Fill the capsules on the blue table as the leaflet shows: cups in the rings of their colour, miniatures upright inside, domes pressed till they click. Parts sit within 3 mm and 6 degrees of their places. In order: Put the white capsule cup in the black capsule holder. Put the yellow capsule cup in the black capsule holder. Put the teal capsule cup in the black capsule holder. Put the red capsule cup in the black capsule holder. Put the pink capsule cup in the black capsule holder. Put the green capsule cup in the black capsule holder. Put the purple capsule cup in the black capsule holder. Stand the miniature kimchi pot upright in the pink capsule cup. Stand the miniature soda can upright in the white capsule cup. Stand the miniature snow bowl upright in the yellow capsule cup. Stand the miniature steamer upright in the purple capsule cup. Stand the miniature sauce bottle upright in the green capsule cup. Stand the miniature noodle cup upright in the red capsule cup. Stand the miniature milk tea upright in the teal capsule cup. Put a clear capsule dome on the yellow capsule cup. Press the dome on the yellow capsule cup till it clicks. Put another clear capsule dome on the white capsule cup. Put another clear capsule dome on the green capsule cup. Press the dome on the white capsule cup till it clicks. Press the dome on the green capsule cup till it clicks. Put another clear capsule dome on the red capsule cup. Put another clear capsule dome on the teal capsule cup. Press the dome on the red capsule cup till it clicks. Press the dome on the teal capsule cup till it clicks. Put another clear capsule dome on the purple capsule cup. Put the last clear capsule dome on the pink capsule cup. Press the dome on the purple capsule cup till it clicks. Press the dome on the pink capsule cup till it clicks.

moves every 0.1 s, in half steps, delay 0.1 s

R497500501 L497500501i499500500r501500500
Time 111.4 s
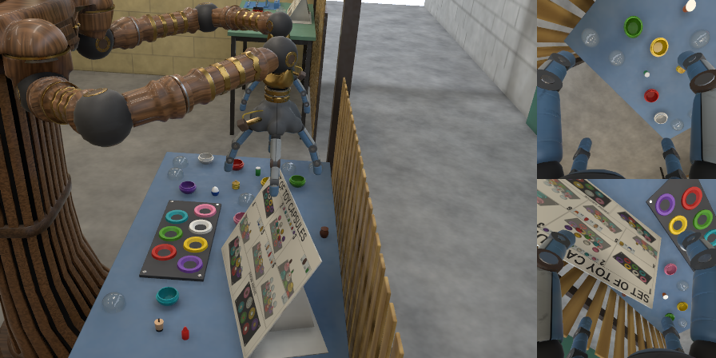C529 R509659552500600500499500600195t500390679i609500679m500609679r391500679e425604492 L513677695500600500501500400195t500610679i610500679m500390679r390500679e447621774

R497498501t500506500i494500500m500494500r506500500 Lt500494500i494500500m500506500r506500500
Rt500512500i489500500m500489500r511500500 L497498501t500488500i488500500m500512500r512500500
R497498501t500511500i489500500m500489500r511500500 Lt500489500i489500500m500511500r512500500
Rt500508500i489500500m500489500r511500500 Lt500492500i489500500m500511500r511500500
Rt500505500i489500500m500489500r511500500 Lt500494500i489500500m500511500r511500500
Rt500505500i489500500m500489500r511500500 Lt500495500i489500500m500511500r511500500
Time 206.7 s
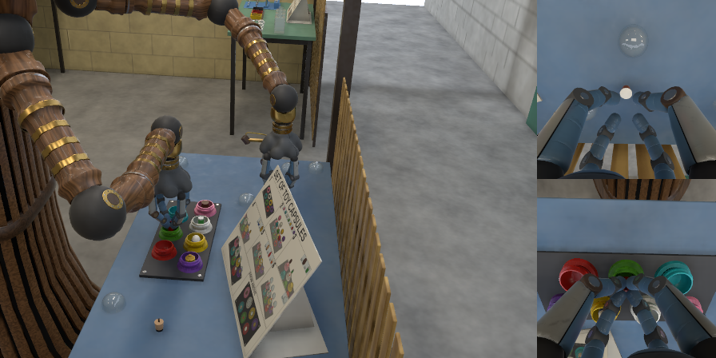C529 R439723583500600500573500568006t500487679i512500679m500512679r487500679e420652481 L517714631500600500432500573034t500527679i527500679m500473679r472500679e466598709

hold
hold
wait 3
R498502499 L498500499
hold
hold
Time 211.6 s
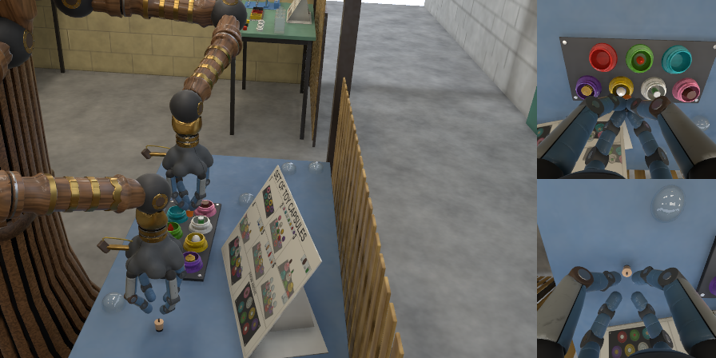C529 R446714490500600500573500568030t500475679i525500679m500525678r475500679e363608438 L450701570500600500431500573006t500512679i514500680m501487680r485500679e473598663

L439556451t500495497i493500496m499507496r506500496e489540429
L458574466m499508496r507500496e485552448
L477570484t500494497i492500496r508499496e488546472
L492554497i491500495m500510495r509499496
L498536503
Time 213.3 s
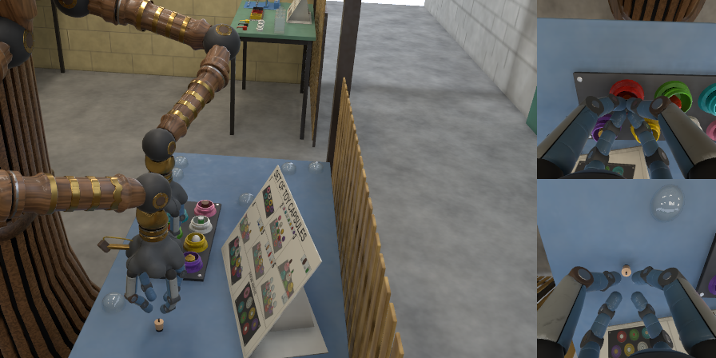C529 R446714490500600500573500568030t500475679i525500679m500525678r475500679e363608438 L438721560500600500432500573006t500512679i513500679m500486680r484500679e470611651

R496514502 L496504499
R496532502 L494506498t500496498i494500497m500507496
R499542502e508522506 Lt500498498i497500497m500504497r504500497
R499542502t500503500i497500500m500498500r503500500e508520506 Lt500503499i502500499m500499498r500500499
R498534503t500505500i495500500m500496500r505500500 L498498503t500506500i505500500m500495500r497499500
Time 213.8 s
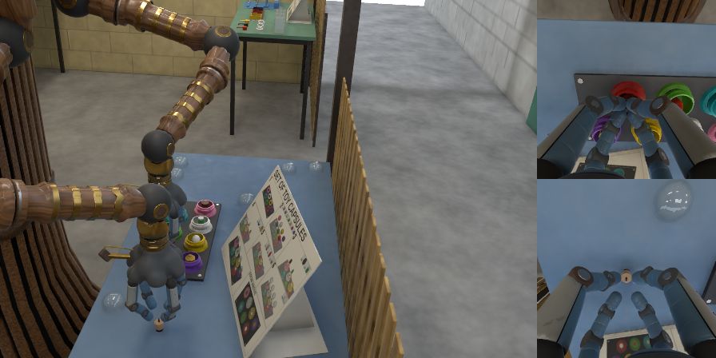C529 R446723491500600500573500568029t500475679i525500679m500525678r476500679e364613439 L437722560500600500432500573007t500513678i514500679m500486679r484501679e470611650

R499522502t500505500i494500500r505500500 L498494503t500507500i506500500m500494500r496499500
R497512501t500505500i494500500m500496500r506500500 L499480502t500504501
Rt500505500i494500500m500496501r506500500 L499466504i502500500
Rt500505500i494500500m500495501r506500500 L497448522e511464520
Rt500505500i494500500m500495500r506500500 L495436545t500503499i503500500m500497500r497500500e515452542
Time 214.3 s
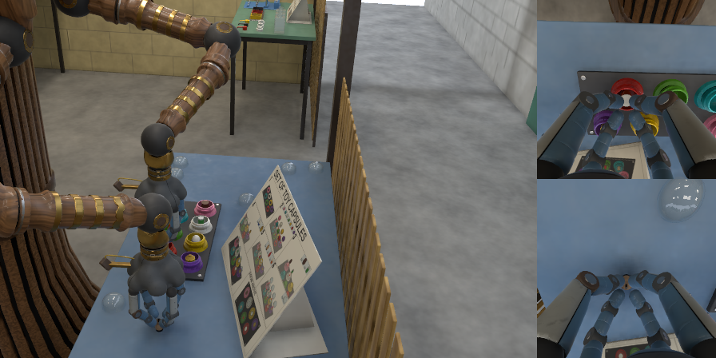C529 R446726490500600500573500568015t500484679i516500680m500519680r484500679e365615440 L437715562500600500432500573019t500519679i519500679m500481679r481500679e471606653

Rt500505500i493500499m500493499r506500499 L495444574t500508499i508500500m500492500r492500500e514458568
R498500503t500506500i493500499m500493499r506500499 L493462598t500513500i513500500m500487500r487500500e510468587
Rt500506499i493500499m500494499r506500499 L493478609t500516501i517500501m500483501r483500501e504474596
Rt500506499m500494499r506500499 L493490612t500517501i518500501m500482501r482500501e499476599
Rt500501499i498500499m500493499r501500499 L493498612t500512500i513500500e494480600
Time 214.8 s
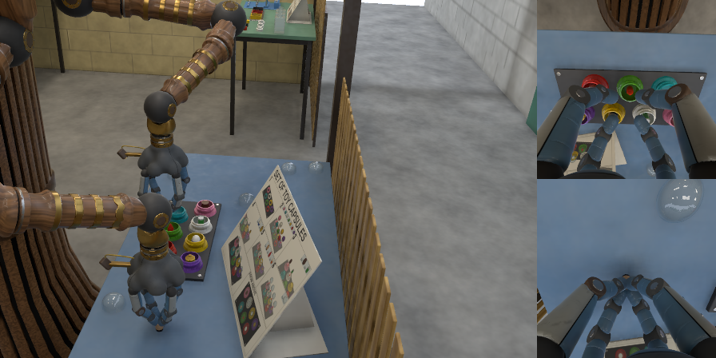C529 R446726491500600500573500568003t500490680i510500681m500513680r489500681e364615440 L436705587501600499432501573056t500539679i537500679m500463679r463500679e473597677

Rt500504497i493500496m500494496r506500496 L493500612e487484600
Rt500507496i489500494m500490494r511500494 L493502612i503500500r497500500e481482601
Rm500491494 L493502612e477474601
L493502612e470472603
R499498502i489500494 L493500612e463468603
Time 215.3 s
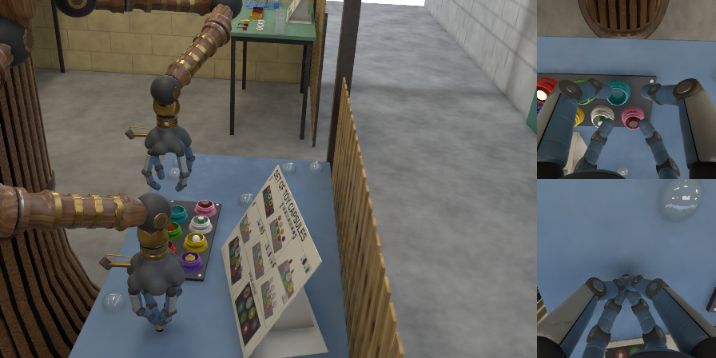C529 R446726490500600500573500568001t500491679i510500680m500512680r489500680e364615440 L434705618500600499432501573069t500545679i544500679m500456679r456500679e467591707

R499486502 L493500612e456466599
R498468503 L491502611e449468601
R497440515e498486499 L491502611e443460597
R498420535e510462492 L493502612e436452589
R494424561e532460493 L494502610e431452586
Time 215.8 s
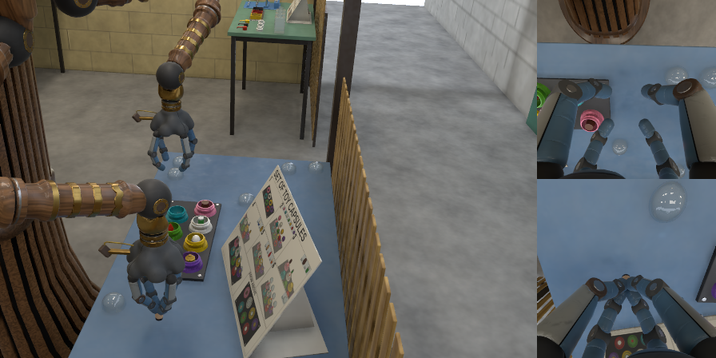C529 R445714494500600500573500568001t500491679i510500680m500512680r489500680e364609438 L433705649500600499432501573069t500545679i544500679m500456679r455500679e452580735

R495438584 L493502609e426448582
R497456600 L494504610e423446573
R494472608 L494504610e418448565
R493484609 L493510609e421448557
R493490609 L492516606e423464549
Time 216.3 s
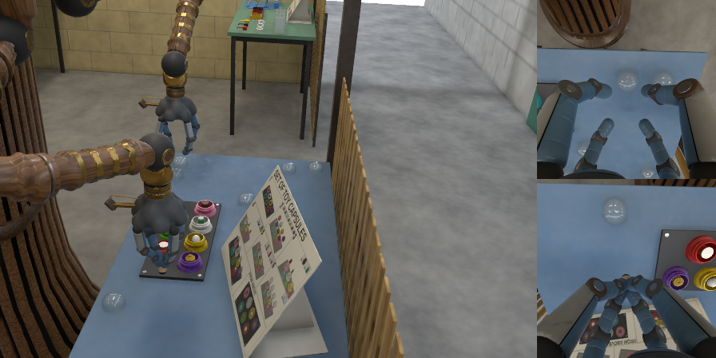C529 R444702521500600500573500568001t500491679i510500680m500512680r489500680e381611441 L431707679500600499432500573069t500545679i544500679m500456679r455500679e429566756

R494492610 L496528594e412504561
R494494610 L495538577e403546567
R491494611 L495538550e419562553
R493494609 L495530521e450560531
R494494608 L499516504e476540513
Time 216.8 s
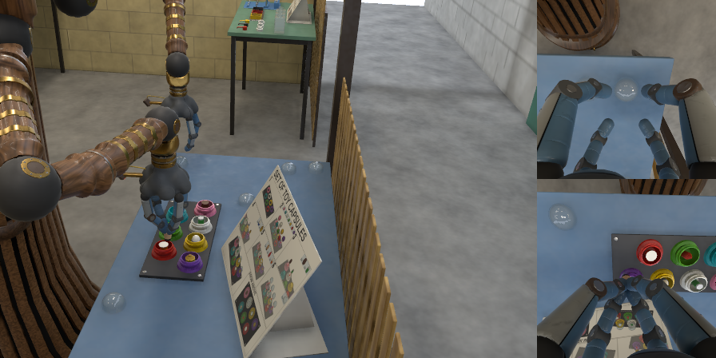C529 R443700552500600500573500568001t500491679i510500680m500512680r489500680e407623454 L431715697500600499432500573069t500545679i544500679m500456679r455500679e408575770

R494494608
R493494609 L498500499
R493496609
R493500609
R493508609
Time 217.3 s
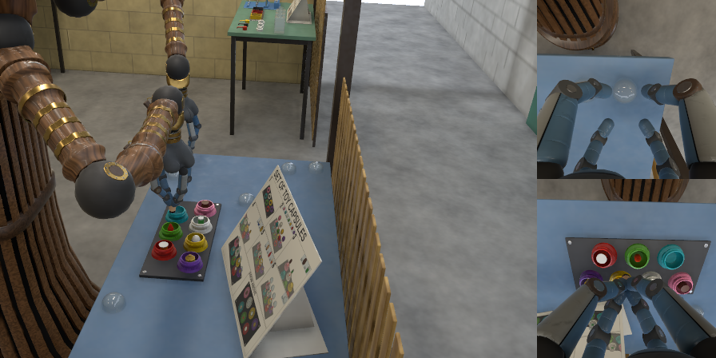C529 R441699582500600499573501568001t500491679i510500680m500512680r489500680e432635479 L431716697500600500432500573069t500545679i544500679m500456679r455500679e406576771

R493522605e557534600
R493538595e543532593
R493562573
R495580550
R497574525
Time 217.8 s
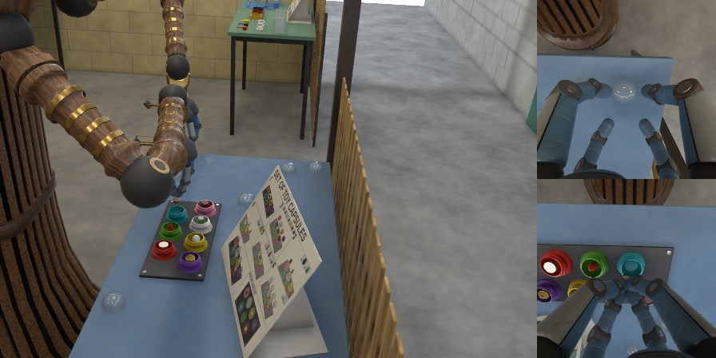C529 R440712606499600499573501568001t500491679i510500680m500512680r489500680e441646502 L431716697500600500432500573069t500545679i544500679m500456679r455500679e407576771

R499558504
R499538497
R498520496
R499508497
hold
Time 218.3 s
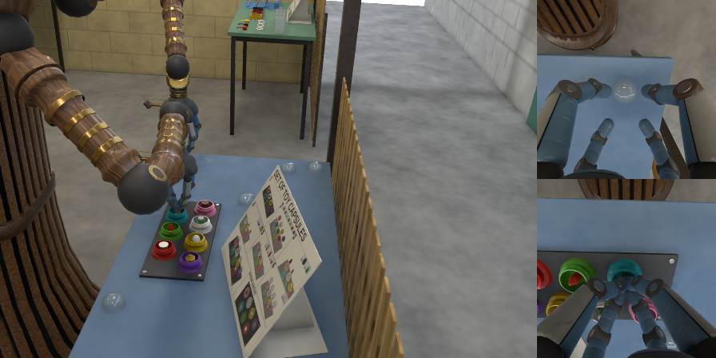C529 R440722607500600500573500568001t500491679i510500680m500512680r489500680e439650503 L431716697500600500432500573069t500545679i544500679m500456679r455500679e406576771

hold
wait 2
R498500496
R499502494 L498500496
hold
L498500496
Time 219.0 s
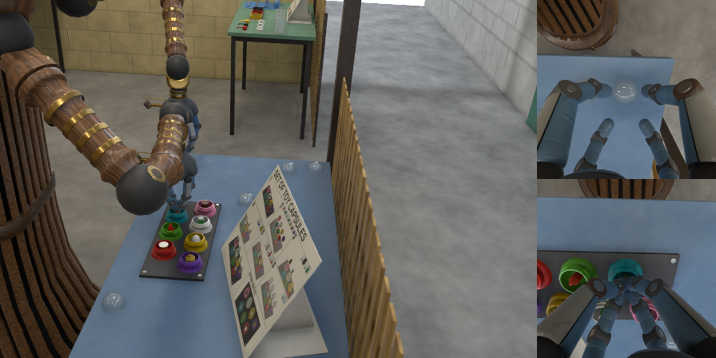C529 R440722606500600500573500568001t500491679i510500680m500512680r489500680e438649502 L431716697500600500432500573069t500545679i544500679m500456679r455500679e407577771

R497500498
hold
Rt500507496i487500493m500489494r512500493 L498504499
R497504501t500508495i485500491m500487492r515500491 L499518497e489536505
R497506501 L501536496e474568513
R497504501t500504496i490500493m500491494r510500493e504496501 L502548497e457592516
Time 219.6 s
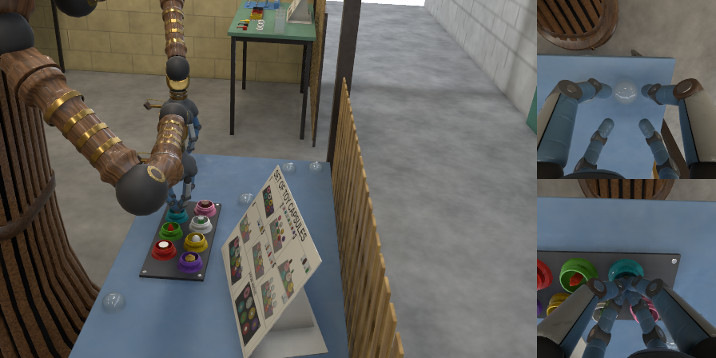C529 R440722606500600500573500568001t500491679i510500680m500512680r489500680e438650502 L431719696500600500432500573069t500545679i544500679m500456679r455500679e404584772

Rt500497498i500500496m501499497r501501496 L499552497t500497500i497500500m500504500r504500500e450598512
Rt500492500i506500498m501505499r495501498 L498542499t500491500i492500500m500510500r509500500e464570507
R497500498t500492501i507500499m500506500r494501499 L497528498t500488500i488500500m500513500r513500500
R498486499i506500501m500506501 L499514497t500488500i488500500m500514500r513500500
R501468498i503500501m500503501r497500501 L499506497t500489500i488500500m500507499r508500499
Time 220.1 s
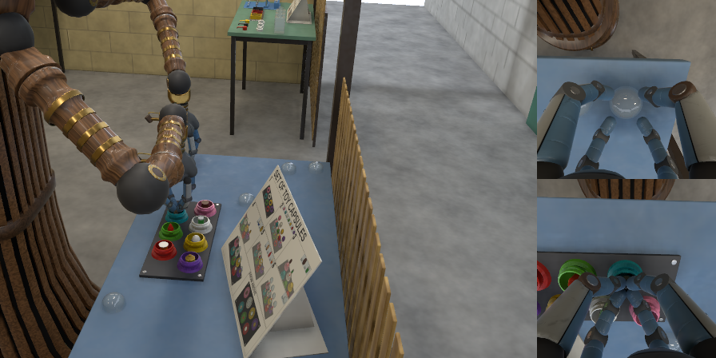C529 R440722606500600500573500568013t500483679i516500678m500516678r484500678e439649502 L431730696500600500432500573049t500535679i536500679m500466680r465500679e397600774

R506442499 Lt500498499i498500499r502500499
R513420499t500497500i503500500m500503500r497500500 Lt500495497i494500496m500508496r507500496
R529412501t500492500i509500500m500508500r492500500 Lt500493495i489500494m500513494r512501494
R544412499t500487500i514500500m500514500r486500500e534454507 Lt500490495i486500494m500515493r513500494
R559418499t500484500i517500500m500517500r483500500e536448508 Lm500514494
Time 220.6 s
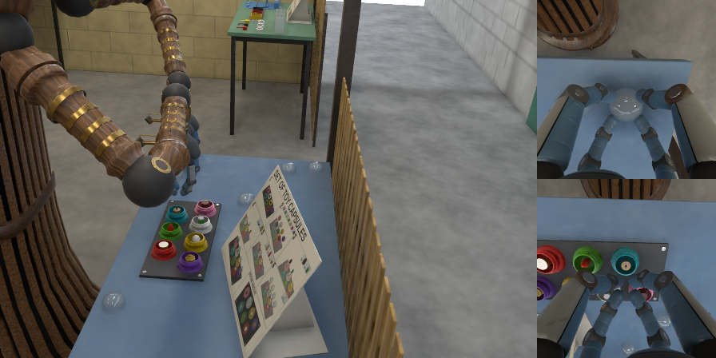C529 R445703606500600500573500568026t500477679i523500678m500522679r478500678e445641503 L431730696500600500432500573045t500533679i534500679m500468679r468500679e397600774

R573426500t500483500i518500500m500518500r482500500e533450508 L498500499t500491496r512500495
R582436501t500487500i515500500m500515500r485500500e530452509 L498486499i487500495
R586444499t500492500 L498468496
R589450498 L502442480
R590452499 L507426459
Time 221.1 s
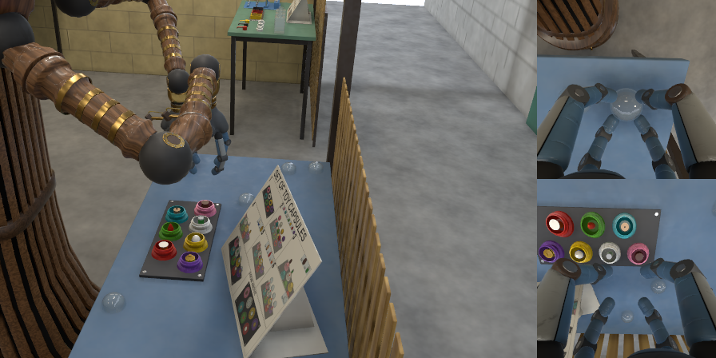C529 R467684606499600500573501569069t500456679i544500678m500544679r456500678e453628505 L431725695500600500431500573045t500533679i534500679m500469679r468500679e397595774

R593454499e527448514 L512436430
R594456497e533418508 L518454408
R593456499e531420512 L521472396
R593456499e524446519 L521486393
R590456499e521460526 L520494390e602552430
